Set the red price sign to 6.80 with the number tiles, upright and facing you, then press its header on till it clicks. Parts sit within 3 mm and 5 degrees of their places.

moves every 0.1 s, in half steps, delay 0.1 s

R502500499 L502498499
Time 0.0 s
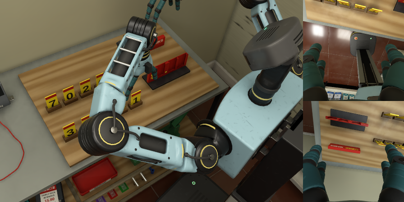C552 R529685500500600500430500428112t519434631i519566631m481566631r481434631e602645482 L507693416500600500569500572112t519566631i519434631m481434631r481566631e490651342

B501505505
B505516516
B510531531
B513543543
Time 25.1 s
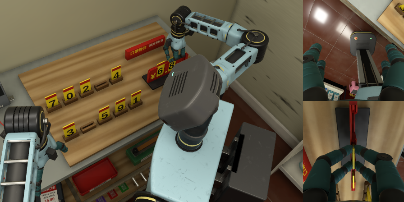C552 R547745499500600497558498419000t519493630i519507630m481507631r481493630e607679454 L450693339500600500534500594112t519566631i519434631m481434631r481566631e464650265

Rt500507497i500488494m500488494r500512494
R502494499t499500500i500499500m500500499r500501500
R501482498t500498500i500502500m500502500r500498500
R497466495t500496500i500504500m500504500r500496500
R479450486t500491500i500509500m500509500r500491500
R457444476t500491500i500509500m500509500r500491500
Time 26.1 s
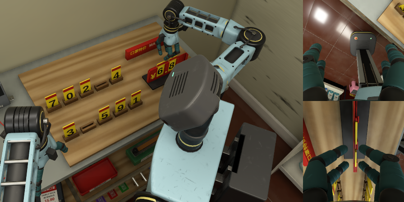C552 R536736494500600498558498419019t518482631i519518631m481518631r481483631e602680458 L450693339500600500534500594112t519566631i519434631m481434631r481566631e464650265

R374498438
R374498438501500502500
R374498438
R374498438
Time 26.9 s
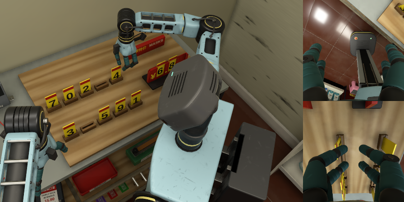C552 R493736475501600498558498419019t518482631i519518631m481518631r481482631e569683474 L450693339500600500534500594112t519566631i519434631m481434631r481566631e464650265

R373498440
R373498440501500502500e365506486
R373498440
R373498440
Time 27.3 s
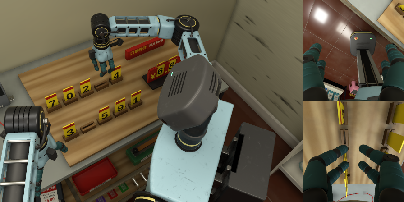C552 R468736464501600498558498419019t518482631i519518631m481518631r481482631e541686474 L450693339500600500534500594112t519566631i519434631m481434631r481566631e465651265

R377498441
R384502445
R404516454503500503500
R427530464
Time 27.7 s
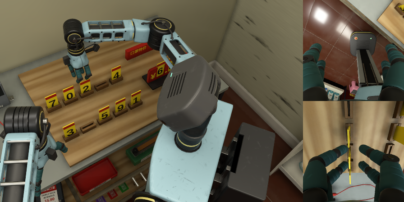C552 R449736455501600498558498419019t518482631i519518631m481518631r481482631e525686467 L450693339500600500534500594112t519566631i519434631m481434631r481566631e465651265

R456536478
R480534491
R494524498
hold
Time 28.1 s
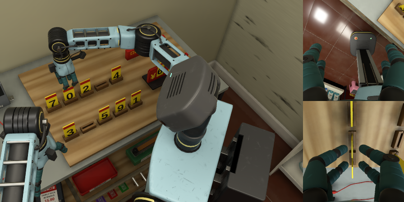C552 R439742450500600500558499419019t518482631i519518631m481518631r481482631e515688461 L450693339500600500534500594112t519566631i519434631m481434631r481566631e465651265

hold
hold
hold
hold
R504498501
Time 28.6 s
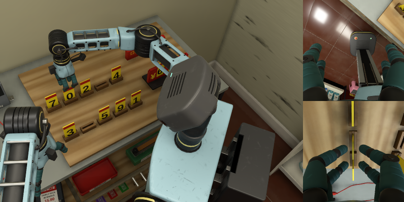C552 R439743450500600500558500419019t518482631i519518631m481518631r481482631e515689461 L450693339500600500534500594112t519566631i519434631m481434631r481566631e465651265

R503498503
hold
hold
hold
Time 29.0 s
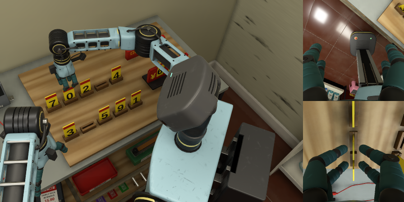C552 R439743451500600500558500419019t518482631i519518631m481518631r481482631e515689461 L450693339500600500534500594112t519566631i519434631m481434631r481566631e465651265

R502508499500502500500
R502520499
R502530501
R502534501
R502530501
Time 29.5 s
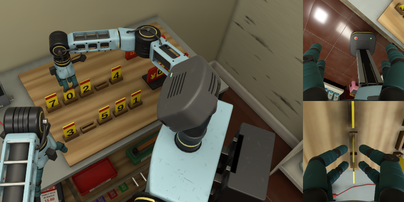C552 R439745451500600500558500418019t518482631i519518631m481518631r481482631e515690461 L450693339500600500534500594112t519566631i519434631m481434631r481566631e465651265

R502522499
hold
hold
hold
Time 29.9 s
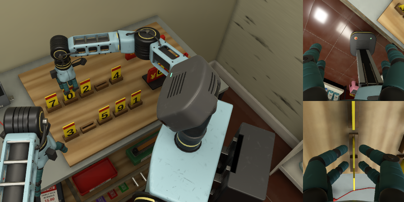C552 R439750451500600500558500418019t518482631i519518631m481518631r481482631e515691461 L450693339500600500534500594112t519566631i519434631m481434631r481566631e465651265

hold
Rt500504500i500496500m500495500r500505500
hold
Rt500504500i500496500
Rt500504500i500496500m500495500r500505500
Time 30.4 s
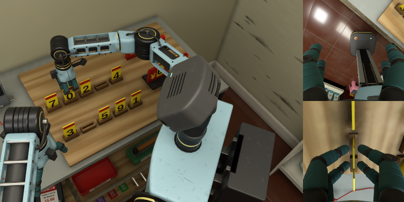C552 R439750451500600500558500418013t518485631i519515631m481514631r481486631e515692461 L450693339500600500534500594112t519566631i519434631m481434631r481566631e465651265

Rt500504500i500496500m500495500r500505500
Rt500504500i500496500r500505500
Rt500504500i500496500m500495500r500505500
Rt500504500i500496500m500495500r500505500
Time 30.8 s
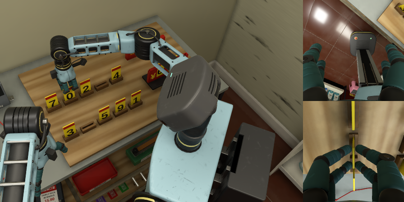C552 R439750451500600500558500418004t518490631i519511631m481510631r481491631e515692461 L450693339500600500534500594112t519566631i519434631m481434631r481566631e465651265

Rt500504500i500496500m500500499r500499500
Rt500502499i500496498m500495498r500505498
Rt500507496i500487494m500486493r500514493
Rt500512493i500479488m500478488r500523487
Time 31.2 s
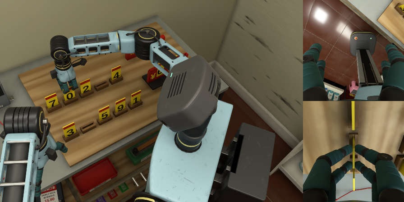C552 R439750451500600500558500418000t518492631i519508631m481508631r481492631e515692461 L450693339500600500534500594112t519566631i519434631m481434631r481566631e465651265

R502490501t500514492i500478487m500476486r500524486
R502476499t500513493m500477487
R502452499i500479488
R502424499
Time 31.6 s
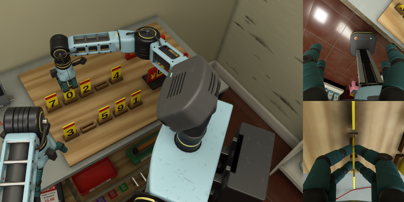C552 R439747451500600500558500418000t518493630i519507630m481507631r481493631e516690461 L450693339500600500534500594112t519566631i519434631m481434631r481566631e465651265

R506400502
R513382505
R533384515
R563400527499500498500
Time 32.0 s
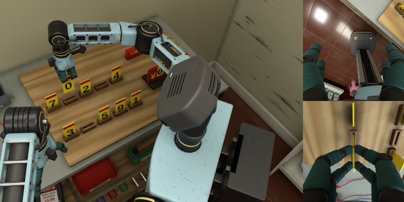C552 R440731452499600500557500418000t518493630i519507630m481507631r481493631e516685462 L450693339500600500534500594112t519566631i519434631m481434631r481566631e465651265

R593430541
R611460552
R622484557
R625496559
